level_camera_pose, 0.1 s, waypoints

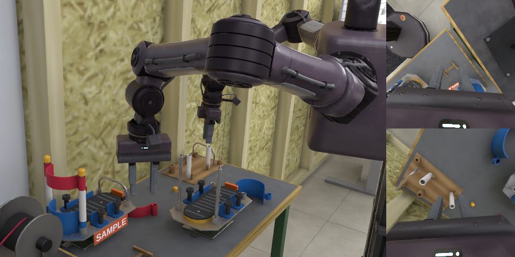R 84 606 1577, -5 100 -2, 20 -1 -98, 33. L -83 482 928, 0 100 1, -97 0 -23, 32. Base. Camera 760, 2 34 94, 100 -5 0
R521651644495600498520499402033 L479621482500600501403500477032 B500500500

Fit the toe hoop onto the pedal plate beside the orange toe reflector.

R520658666498600500504500400033 B501499500
